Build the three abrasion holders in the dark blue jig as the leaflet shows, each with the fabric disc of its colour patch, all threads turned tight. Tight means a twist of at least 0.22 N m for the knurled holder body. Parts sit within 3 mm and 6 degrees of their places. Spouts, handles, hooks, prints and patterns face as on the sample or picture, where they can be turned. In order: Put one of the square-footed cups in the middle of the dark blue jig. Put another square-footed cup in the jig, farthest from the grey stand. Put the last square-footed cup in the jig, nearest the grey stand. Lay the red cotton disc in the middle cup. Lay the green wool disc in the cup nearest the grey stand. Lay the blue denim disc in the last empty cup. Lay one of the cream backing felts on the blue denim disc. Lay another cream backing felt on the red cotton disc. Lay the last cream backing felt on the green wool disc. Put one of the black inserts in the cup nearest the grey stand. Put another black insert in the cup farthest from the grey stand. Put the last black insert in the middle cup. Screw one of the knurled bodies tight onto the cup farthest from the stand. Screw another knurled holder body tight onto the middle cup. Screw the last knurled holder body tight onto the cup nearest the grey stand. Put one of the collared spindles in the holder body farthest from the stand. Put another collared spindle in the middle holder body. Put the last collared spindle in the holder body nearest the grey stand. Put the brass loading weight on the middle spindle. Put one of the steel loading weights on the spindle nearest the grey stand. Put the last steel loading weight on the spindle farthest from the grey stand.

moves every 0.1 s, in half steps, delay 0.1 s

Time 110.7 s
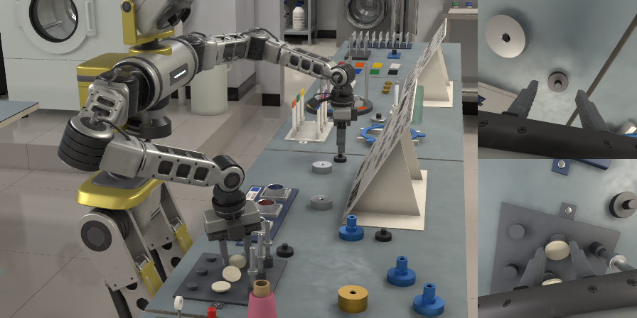C518 R495676620509598517597488520037e428597583 L571670789500600500508500600060e510598823

R509462535496496499500
R517466566492492500500e553492498
R524476589488490500500e588496503
R526486601487488498500e613500514
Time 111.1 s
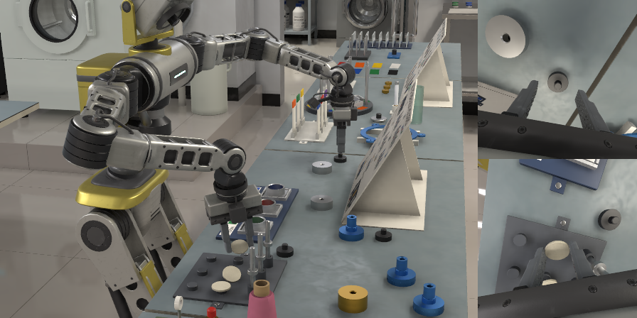C518 R497669630509599512596488525037e438596584 L571670789500600500508500600060e510598823

R528494609487486498500e627504524
R528496609485486499500e636506538
R528496609485488497500e638508556
R528496609487488496500e633506573
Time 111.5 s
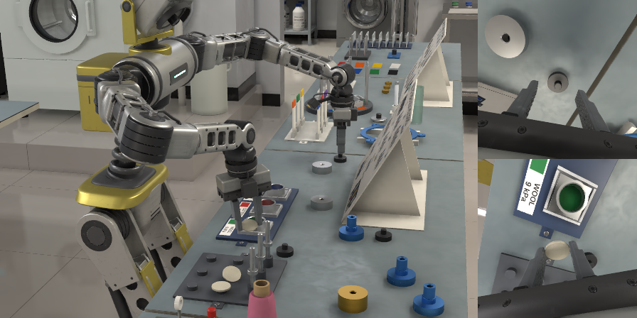C518 R503668653509600503593490536037e466597592 L571670789500600500508500600060e510598823

R528496609487486498500e625502587
R528494609487486498500
R528494609485486499500
R528496609485486499500
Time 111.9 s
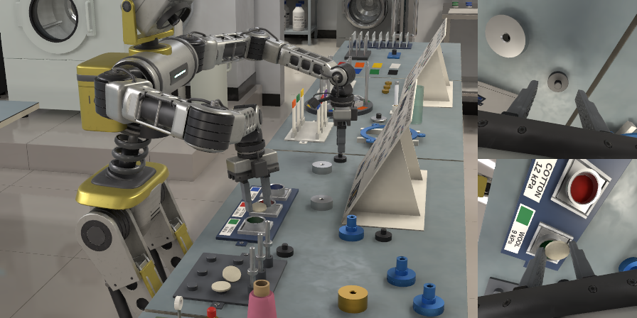C518 R509667676511599494589493545037e491598613 L572670789500600500508500600060e510598823

R528496609487486496500
R528496609487488496500
R528496609487488498500
R525496607489488498500
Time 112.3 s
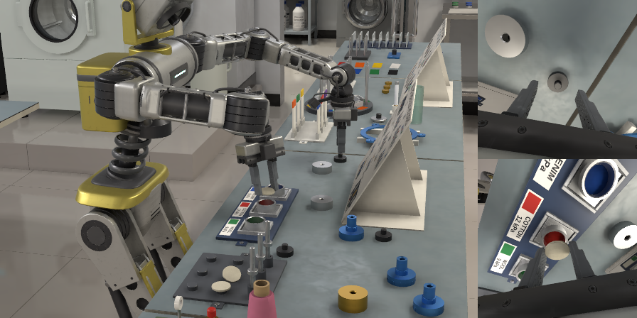C518 R516666702514598483584498555037e504598641 L571670789500600500508500600060e510598823

R523504595491488498500
R520516578491490498500
R513526546
R506528519
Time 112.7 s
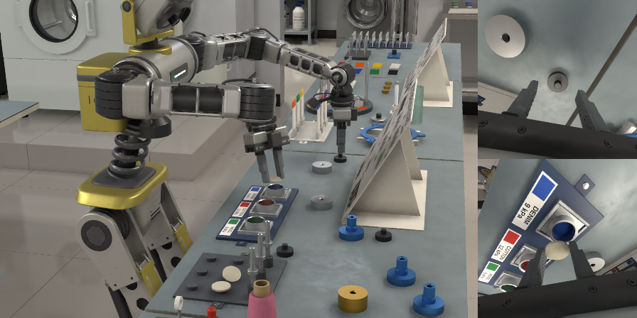C518 R520668719516596478580501560037e506600660 L571670790500600500508500600060e510598823

R503518504
R500506500500498500500
hold
hold
